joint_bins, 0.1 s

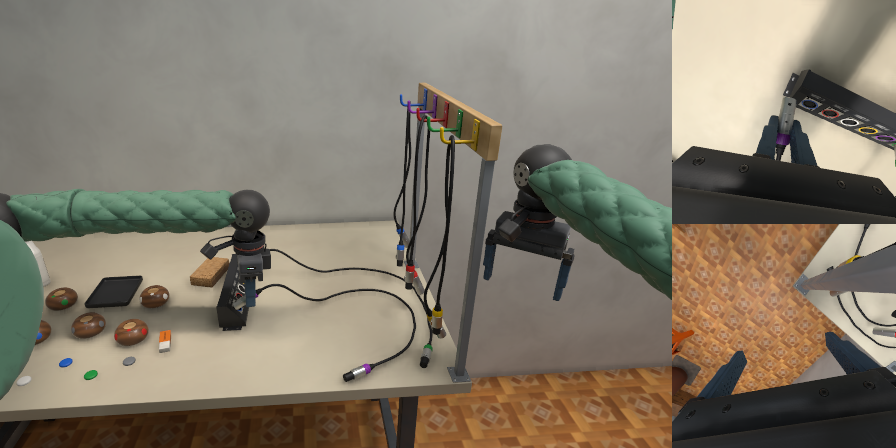R joints 102 40 -90 90 99 -97 51, 850 -198 203, 0 0 -100, 0 100 0, 110. L joints 97 62 -94 117 95 -94 15, 668 318 77, -7 4 -100, 65 76 -1, 17. Torso joints 458. Camera 103 -313 644, 74 52 -43, 57 -82 -1

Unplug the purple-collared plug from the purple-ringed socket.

128 128 128 128 128 128 128 255 127 129 127 136 130 124 141 0 128
